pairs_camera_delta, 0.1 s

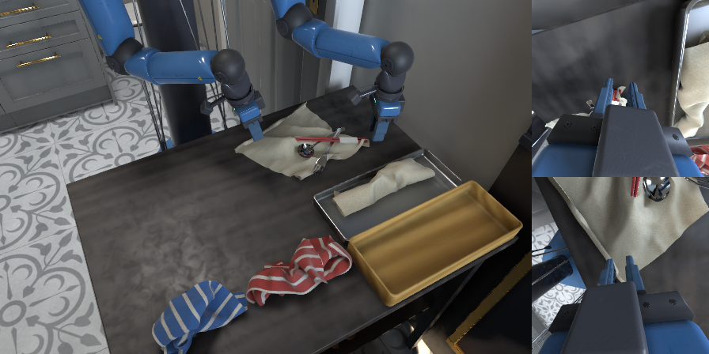R -27 -118 1073, 25 56 79, 36 71 -61, 20. L 294 -120 1089, 0 65 76, 6 76 -65, 27. Base. Camera 790, -1 -65 -76

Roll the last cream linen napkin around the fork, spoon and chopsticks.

R: position x=+39 y=-2 z=-6 rotation rx=+0.5 ry=+4.6 rz=+2.3 grip=+3 | L: position x=+0 y=+0 z=+0 rotation rx=+0.0 ry=+0.0 rz=-0.1 | base forward=+0 left=+0 turn_left=+0.0
